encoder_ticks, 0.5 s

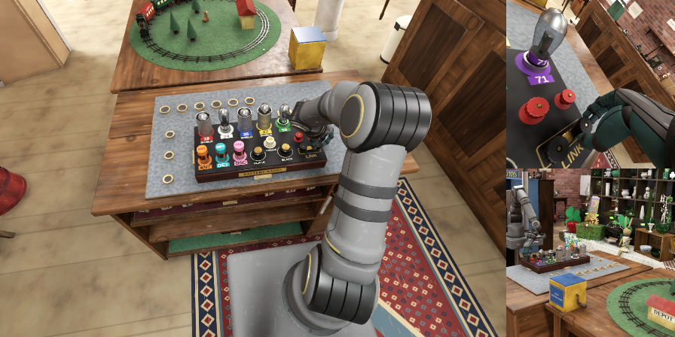R joints 23 32 18 109 110 -44 -65, 496 -144 89, 0 0 -100, 36 -93 0, 22, tips 8 21 104, 19 56 105, 4 56 105. Torso joints 520. Base. Head -9 56. Camera 10 148 725, 55 -8 -83, -15 -99 0
2306,2415,2250,3288,3294,1549,1313,22,8,21,104,19,56,105,4,56,105,520,0,0,2048,1950,2687

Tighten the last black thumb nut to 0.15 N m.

2376,2262,2296,3326,3426,1522,1150,48,12,7,104,18,72,105,4,71,105,520,0,0,2048,1950,2687
